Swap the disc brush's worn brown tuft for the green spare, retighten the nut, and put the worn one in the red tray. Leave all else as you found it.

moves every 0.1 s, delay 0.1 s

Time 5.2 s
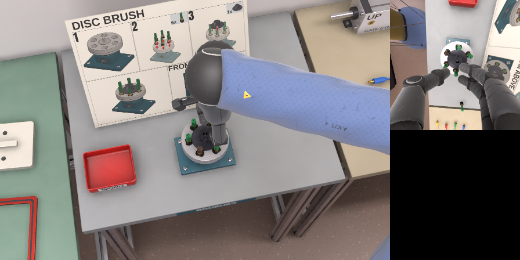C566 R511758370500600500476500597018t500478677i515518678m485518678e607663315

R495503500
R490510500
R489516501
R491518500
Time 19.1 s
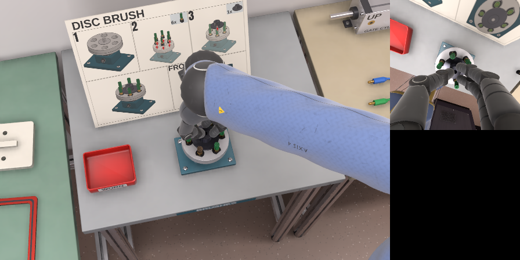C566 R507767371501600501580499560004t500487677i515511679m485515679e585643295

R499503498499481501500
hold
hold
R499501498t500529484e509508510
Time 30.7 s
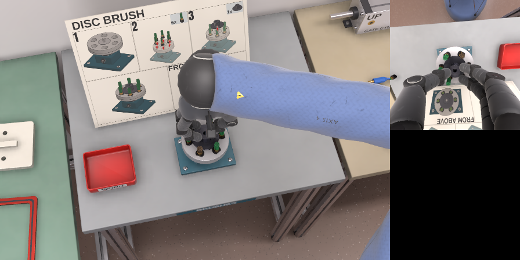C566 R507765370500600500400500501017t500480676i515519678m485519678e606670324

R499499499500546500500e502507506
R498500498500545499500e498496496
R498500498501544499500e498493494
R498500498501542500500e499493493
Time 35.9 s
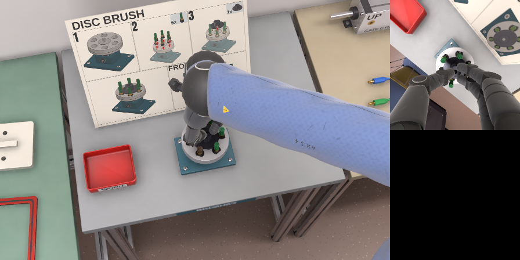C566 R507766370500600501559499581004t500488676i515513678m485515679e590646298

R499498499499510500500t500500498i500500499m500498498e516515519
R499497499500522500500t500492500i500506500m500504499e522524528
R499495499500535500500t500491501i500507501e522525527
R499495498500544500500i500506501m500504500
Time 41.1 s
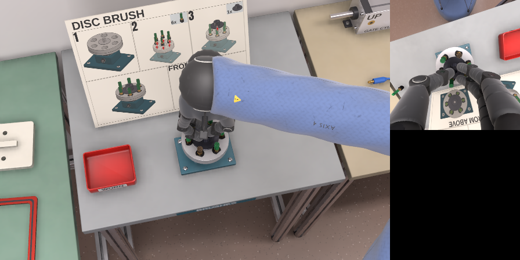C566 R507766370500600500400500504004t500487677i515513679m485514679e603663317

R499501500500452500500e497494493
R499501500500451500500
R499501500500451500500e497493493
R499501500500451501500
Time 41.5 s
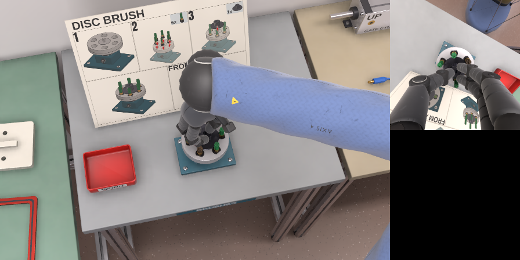C566 R507766370501600500423500436004t500488677i515513679m485514679e601660314

R499501500500451501500e496493492
R498501500500451500500
R498500500501451500500e494492492
R498500500500451501500
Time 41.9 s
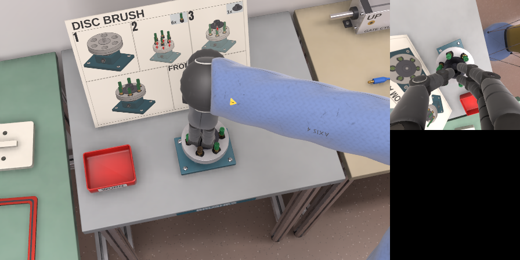C566 R507766371501600499486500401004t500488676i515513679m485514679e598655310

R498500500500451501500e495493491
R498500500500451500500
R498500499501451500500e493492491
R498500499500451501500
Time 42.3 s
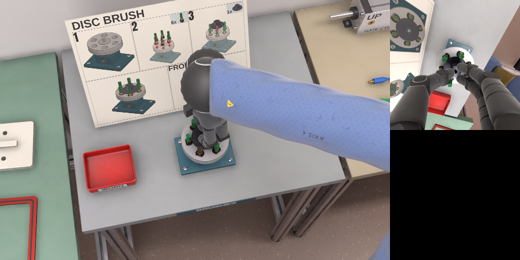C566 R507766371501600499557499418004t500488676i515514679m485515679e595651305

R498500499500450501500e493492491
R498500499500451501500
R498500499500451500500e491492490
R498501499500451501500
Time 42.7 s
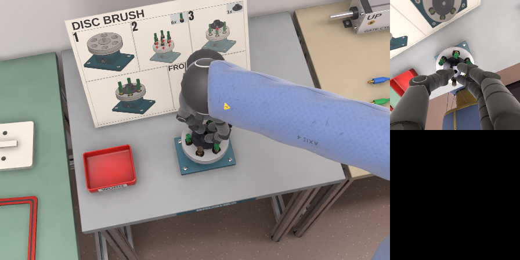C566 R507766371500600500598500478004t500488676i515514679m485515679e591647301

R498501499500451501500e491492490
R499501499500451501500
R498501499500454500500e496497496
R499501499500461500500e509508509
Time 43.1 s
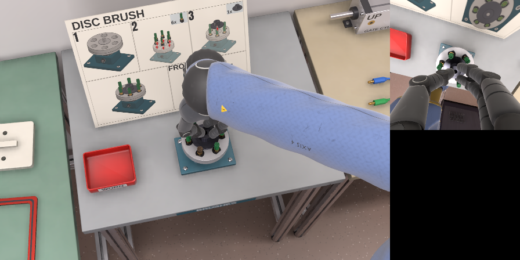C566 R507766371500600500587500550004t500488676i515513679m485514679e586643295

R499499499500472501500e518514518
R499495499500486501500e516512514
R499489499500496500500e510508509
R498482499e509506507
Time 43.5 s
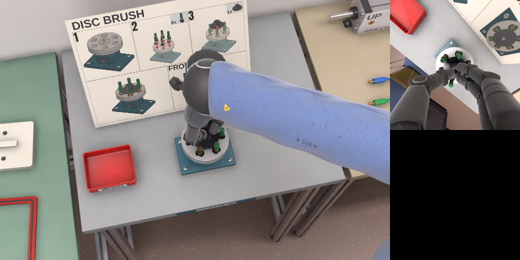C566 R507766371500600500559500581004t500488676i515513679m485514679e591647299

R498479499e510507507
R499479499e509508508
R499483499e506507508
R499490499e503504506
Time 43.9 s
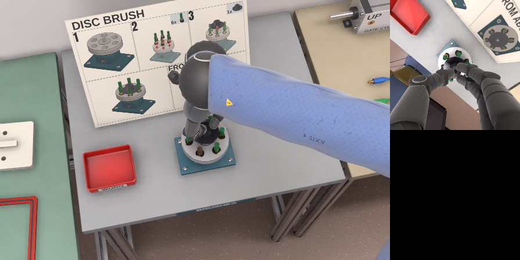C566 R507758371500600500558500581004t500488676i515513679m485514679e595649301

Re500502503
hold
hold
R508496500500506500500e511507506
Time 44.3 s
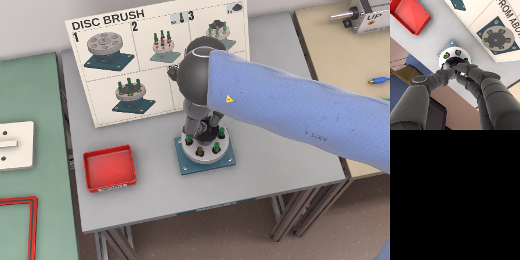C566 R507756371500600500558500581004t500488676i515513679m485514679e596650302

R519493503500513500500e524516512
R532491506500520500500e534524514
R541491508500527499500e534522507
R542495508500530499500e530516500
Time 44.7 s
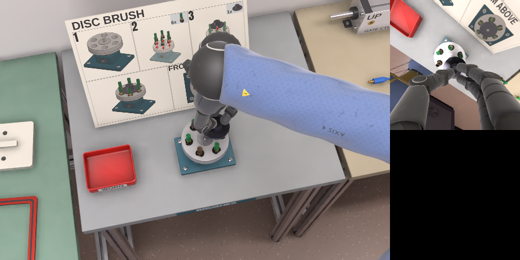C566 R515754372500600500572500569004t500488676i515513679m485514679e605656306

R536504506500530499500e526514499
R526520504500530499500e523518507
R517535503500529499500e520523514
R513541502500527499500e519525516
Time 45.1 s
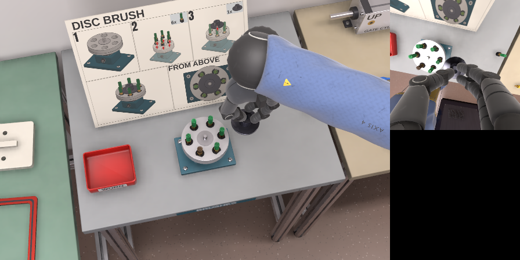C566 R531757376499600500595501530004t500488676i515513679m485514679e618664307

R513541501500527499500e519525515
R513540501500527499500e519525515
R513539501501526500500e518526514
R511534501501523500500e516523511
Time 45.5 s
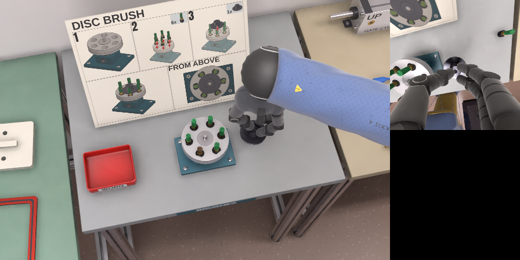C566 R537776377500600499599500489004t500488676i515513679m485514679e625674314

R508527500500518500500e512519509
R503518499500509500500e507513507
R500511499
R499504499
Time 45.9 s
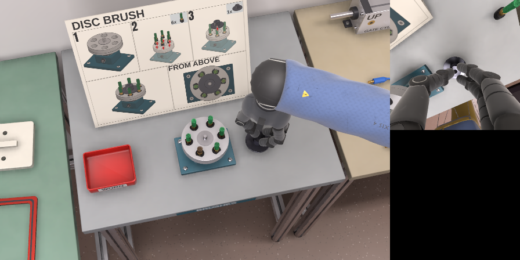C566 R541790378500600499593500463004t500488676i515513679m485514679e630682318

hold
R500499499500500500500
hold
R499500499
Rt500520489i500483491m500483491
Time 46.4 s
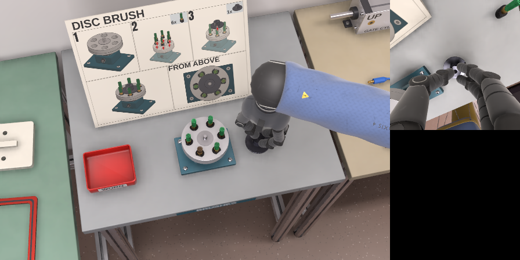C566 R541791378500600500593500463004t500488676i515513679m485515679e630682318

R499499499t500503497i500496497m500496497
Rt500492500i500506499m500505499
Rt500490501i500508500m500506500
Rt500489501i500508500m500507500
Rt500493501i500504500m500503500
Rt500499500i500501500m500501500
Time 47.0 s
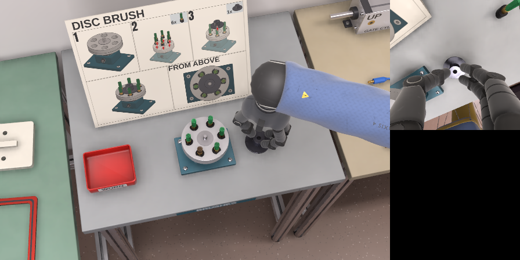C566 R541791378500600500593500463021t500477676i515521678m485520678e630683318

hold
hold
R496488497500505500500t500501500
R491476495501511500500
R482465490501521499500e490485494
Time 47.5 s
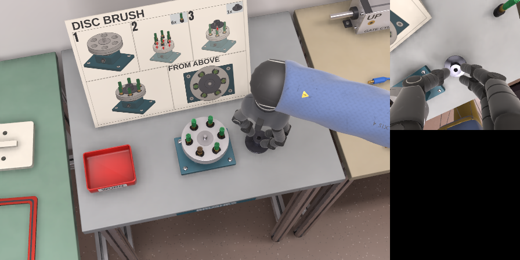C566 R540788378500600500591500458021t500478676i515521678m485521678e630682318

R474459486500531499500e483481495
R469455485499537500500e481480495
R468454485499539500500e480481495
R467455484500539500500e474471487
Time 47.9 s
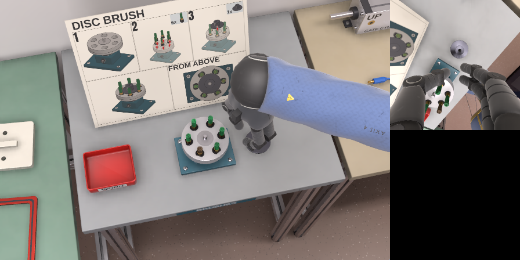C566 R529770372500600500561500421021t500478676i515521678m485521678e623674315

R466461483500538500500e472470485
R464481481500536500500e477485500
R463505481499533500500e483501516
R470514486499526500500e488507519
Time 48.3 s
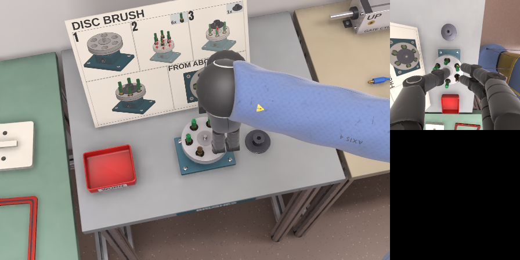C566 R514758364501600501509501400021t500478676i515521678m485521678e612663311

R478511490500518501500e492506514
R488505493500509501500
hold
hold
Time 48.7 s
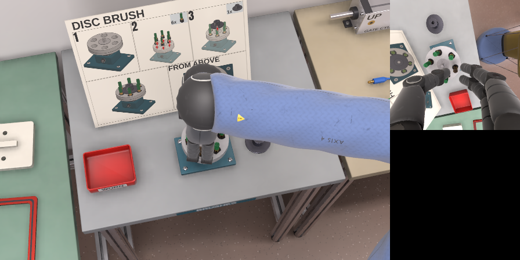C566 R506762361501600500486501401021t500478676i515521678m485521678e606663316

hold
hold
hold
R499506498
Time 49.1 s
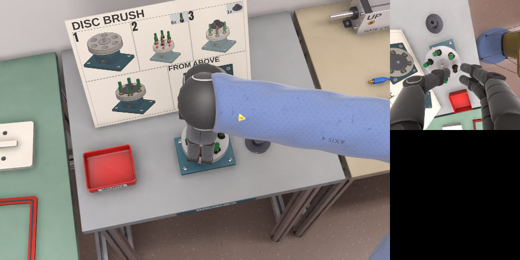C566 R506762361500600500486500401021t500478676i515521678m485521678e607664316

R500514498
R500517499
R499516499
R499513498
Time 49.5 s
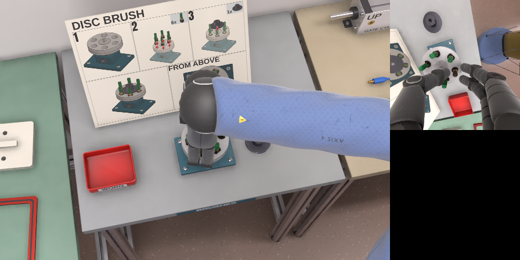C566 R506769361500600500486500401021t500478676i515521678m485521678e607666319

R499508498
R499503499
hold
hold
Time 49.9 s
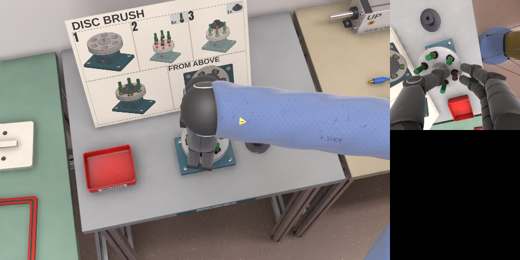C566 R506772361500600500486500401021t500478676i515521678m485521678e608668321

hold
Rt500505500i500495500m500496500
hold
Rt500505500i500495500m500495500
Rt500504500i500495500m500495500
Rt500501500i500499500m500499500
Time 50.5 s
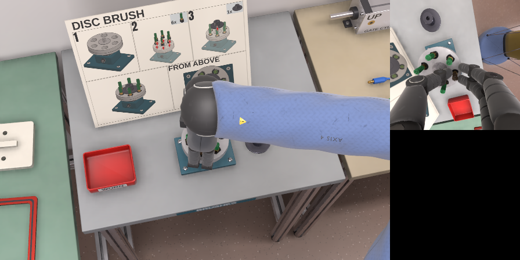C566 R506772361500600500486500401010t500483676i515516678m485516678e608669321

Rt500504499i500497499m500497499
Rt500501500i500499500m500499500
Rt500504499i500497499m500497499
R499496499i500497499m500497499
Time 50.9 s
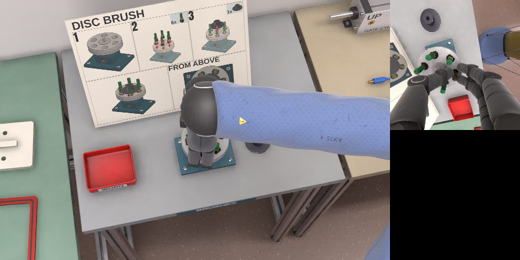C566 R506772361500600500486500401006t500486676i515513678m485515678e608669321

R499490498t500504499m500496499e501496495
R499481498e500492490
R499471499i500499500e499490487
R499468499t500502499e498490488
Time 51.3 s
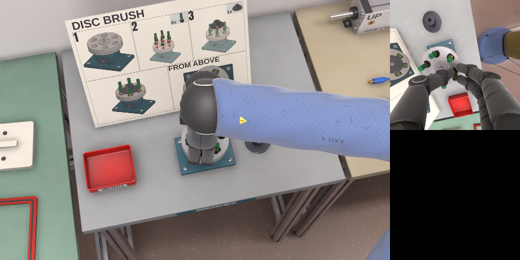C566 R506767361500600500486500401003t500487676i515511677m485514678e608666319

R499472499t500501499e498490489
R499481499i500501500m500497499
Rt500501500i500501501
hold
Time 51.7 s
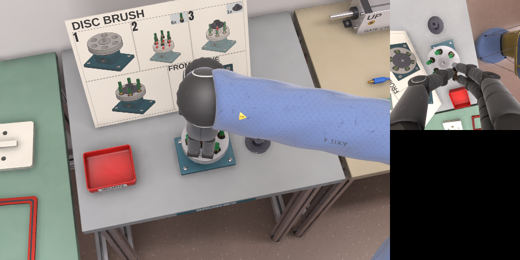C566 R506756361500600500486500401003t500487676i515511677m485514678e607662314

Rt500502499i500499500m500496499
Rt500502499i500499500m500497499
R493498498500499500500t500501500i500501500
R481498498500496500500i500501500m500498499
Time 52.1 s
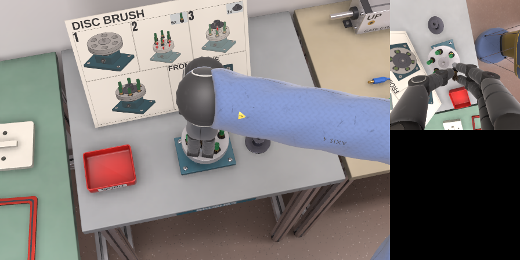C566 R506757361500600500486500401003t500487676i515511677m485514678e606662314

R467499498500493500500t500501500
R454499497500490500500t500500499e464493512
R449503497500488500500m500499500e459494513
R452510496500488500500e463499516
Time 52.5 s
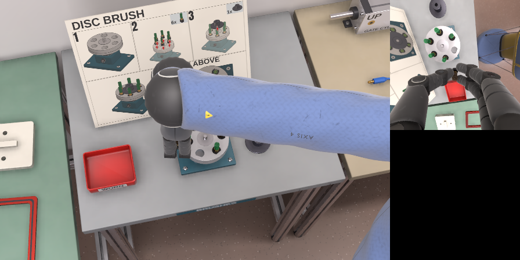C566 R490757360501600500499500400005t500486676i515512677m485514678e595659317

R458517497500488501500t500503500m500498500e468504519
R462522497500489501500t500504499i500498499m500496498e471507520
R463525497501489501500t500504499e472509520
R463525497501489501500e471510520
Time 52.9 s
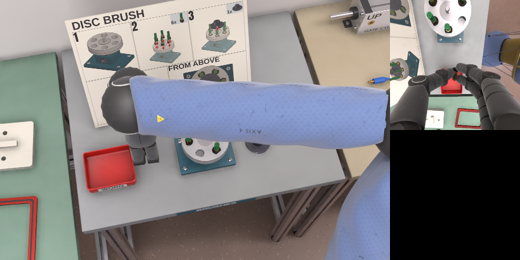C566 R472765359501600499516499401003t500487676i515511677m485514678e577659324

R463525497500490501500t500502499i500500501m500497499e470511519
R463525497500490501500t500501500i500501501e469511518
R467523498500490501500m500498500e472511515
R474517498500492501500t500501500i500501500e479509512
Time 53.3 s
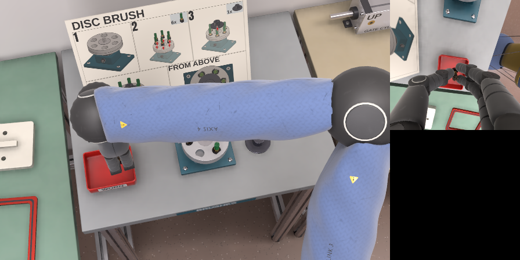C566 R456777358501600500532499405003t500487676i515511678m485514678e562662332

R484510498501496501500t500501500e488507508
R493503498501498501500t500500499e497504505
Rm500498499e502503503
R500499499500500501500
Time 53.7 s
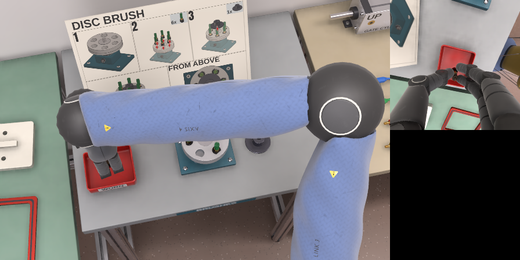C566 R450781358501600500537500407004t500486676i515511678m485514678e555665334

Rt500501500i500501500
R499503499t500503500i500499500m500497499
R499510499t500504499i500498500m500496499
R500515499
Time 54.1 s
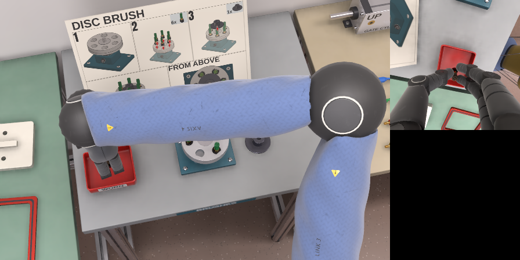C566 R450782358500600500537500407004t500486676i515511678m485514678e555665335

R500517499t500502499i500499500m500497499
R499515498t500501500i500501500
R499512498e497505505
R499507498m500498499
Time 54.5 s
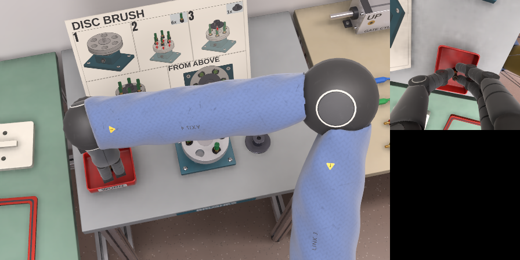C566 R450790358500600500537500407003t500486677i515511678m485514678e555669339

Rt500501499i500501500
hold
hold
Rt500501500m500499500
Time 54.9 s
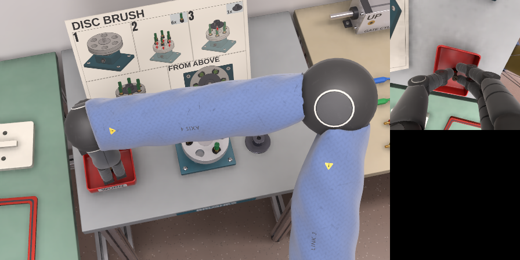C566 R450791358500600500537500407004t500486676i515512678m485513678e554669339

hold
Rt500501500m500500501
Rt500498500i500502500m500501500
Rt500497500i500503500m500503500
